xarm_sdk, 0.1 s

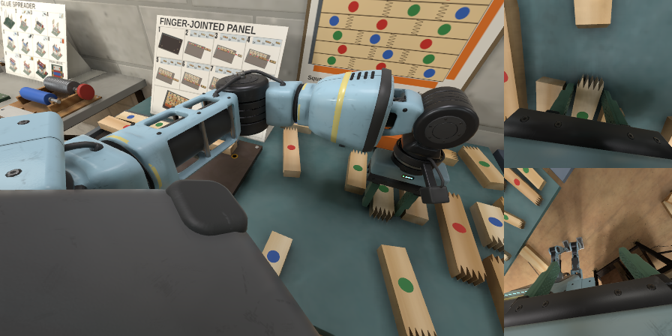R 305 -306 1158, 0 0 -100, 0 -100 0, 110. L 564 155 867, 0 0 -100, -55 83 0, 51. Base. Head 57 44. Camera 181 69 1243, 39 61 -69, 84 -54 0
right.set_servo_cartesian([305.3, -305.6, 1158.0, -180.0, 0.0, 0.0])
right.set_gripper_position(850)
left.set_servo_cartesian([564.0, 155.1, 866.8, -179.8, 0.0, -146.4])
left.set_gripper_position(395)
base.move(0.0, 0.0, 0.0)
head.move(57.2, 43.8)

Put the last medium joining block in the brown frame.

right.set_servo_cartesian([305.4, -305.6, 1157.9, -180.0, 0.0, 0.0])
left.set_gripper_position(248)
base.move(0.0, -0.1, 0.0)
